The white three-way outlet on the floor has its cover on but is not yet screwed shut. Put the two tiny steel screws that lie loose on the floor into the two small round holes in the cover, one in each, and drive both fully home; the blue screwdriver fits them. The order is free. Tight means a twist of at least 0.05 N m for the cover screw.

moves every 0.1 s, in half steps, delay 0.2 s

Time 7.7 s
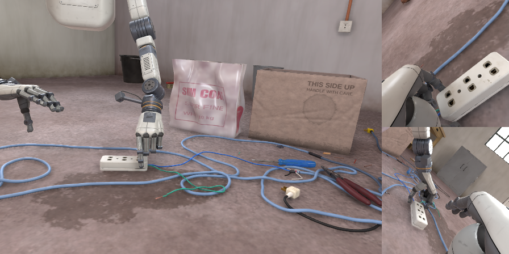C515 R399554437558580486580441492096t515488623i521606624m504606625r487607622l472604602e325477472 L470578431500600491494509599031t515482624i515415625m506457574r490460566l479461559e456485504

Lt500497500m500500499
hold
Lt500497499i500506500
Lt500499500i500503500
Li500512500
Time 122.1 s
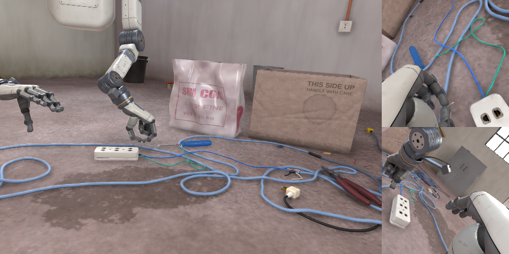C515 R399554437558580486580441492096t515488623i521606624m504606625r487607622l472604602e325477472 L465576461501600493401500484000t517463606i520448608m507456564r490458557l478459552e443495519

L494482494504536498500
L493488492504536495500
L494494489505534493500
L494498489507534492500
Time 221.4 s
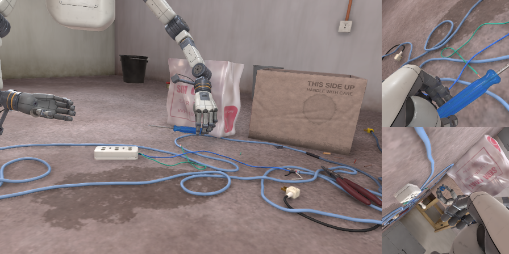C515 R406554446584498446553528580050t515514624i521579625m504579625r488580622l473582609e336489483 L512568480500600500484500599018t515472624i522439625m504438626r487439621l473443609e483478549

Le518480488
Le517482486
Le515484490
L500500500e512488489
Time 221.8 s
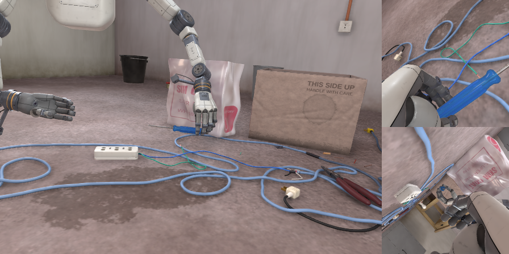C515 R406554446584498445553528580050t515514624i521579625m504579625r488580622l473582609e336488483 L512568480500600500484500599018t515472624i522439625m504438626r487439621l473443609e488473546

Le510488490
hold
Le507490492
L498500501
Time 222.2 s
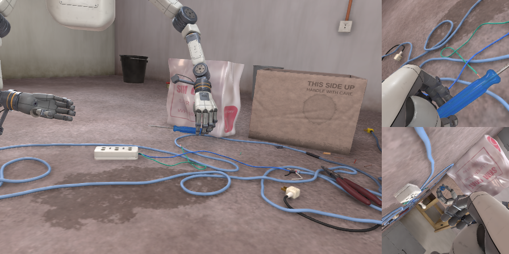C515 R406554446584498446553528580050t515514624i521579625m504579625r488580622l473582609e336488483 L512568480500600500484500599018t515472624i522439625m504438626r487439621l473443609e491470544

L501500502e507490492
L500500500501500502500e508490489
L502498499t501488497m500504499e506492490
Le505494493
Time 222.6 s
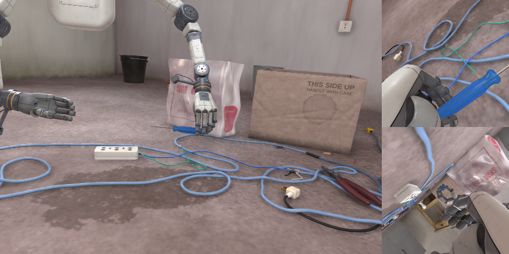C515 R406554446584498446553528580050t515514624i521579625m504579625r488580622l473582609e336488483 L512568480500600500484500599018t515472624i522439625m504438626r487439621l473443609e492468542

hold
L494488501501500490500
L487470501503502476500
L482456501505504468500e515468531
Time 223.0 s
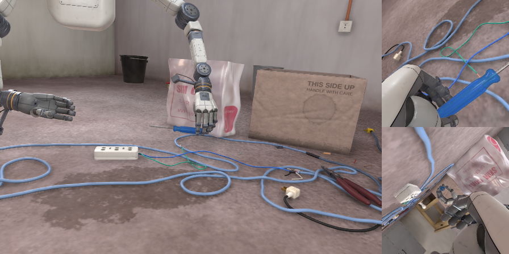C515 R406554446584498446553528580050t515514624i521579625m504579625r488580622l473582609e336489483 L512567480501600500484500599018t515472624i522439625m504439626r487439621l473443609e493467541

L482454501504504466500e511474528
L480454502506502465500e510476518
L483454498504502466500
L482456501504504466500
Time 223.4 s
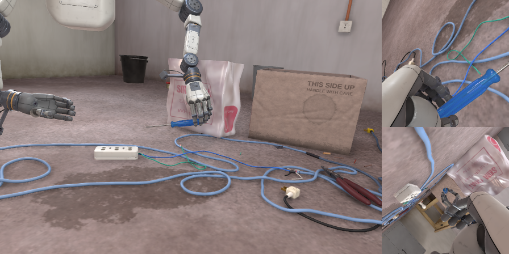C515 R406554446584497446553528580050t515514624i521579625m504579625r488580622l473582609e336489483 L509558480525597503486500599018t515472624i522439625m504439626r487439621l473443609e496460546

L482456501506504465500
L482456501505502463500
L481458499503502464500
L475466500504502466500
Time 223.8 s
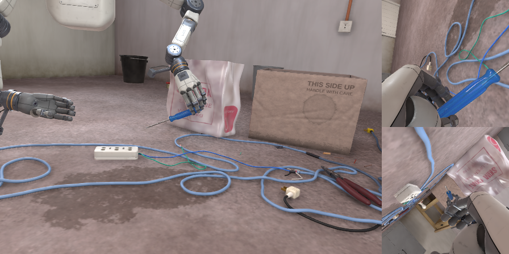C515 R406554446584498445553528580050t515514624i521579625m504579625r488580622l473582609e336489483 L506548481550587506489500599018t515472624i522439625m504439626r487439621l473443609e497457548

L469476501503502464500
L462486501503504464500
L455492502503504464500
L457494501503502464500
